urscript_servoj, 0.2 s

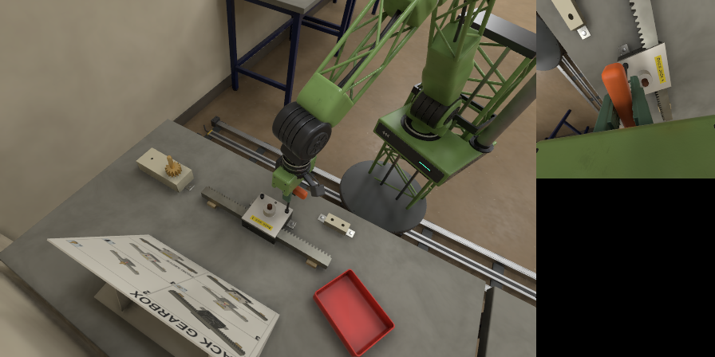R joints -5 30 103 0 48 78, 811 71 126, 0 1 -100, 95 30 0, 17. Torso joints 537. Base. Camera 1103 368 763, -35 -48 -81, -84 55 4
servoj([-0.0928, 0.5203, 1.7896, 0.0078, 0.8325, 1.3570])
rq_move(214)
set_torso([0.537])
set_base([0.000, 0.000, 0.0000])

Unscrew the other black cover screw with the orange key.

servoj([-0.0922, 0.5157, 1.7871, 0.0107, 0.8380, 1.2555])
rq_move(255)
set_base([0.000, 0.000, 0.0001])
